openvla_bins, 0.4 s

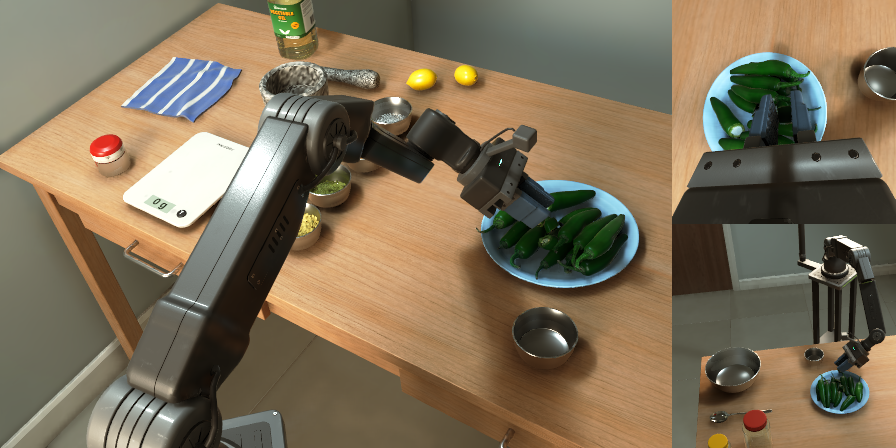R 285 -21 1067, 81 58 9, -40 65 -64, 18. Camera 857, -14 -71 -69

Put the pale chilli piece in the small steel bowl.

120 167 78 127 73 130 42
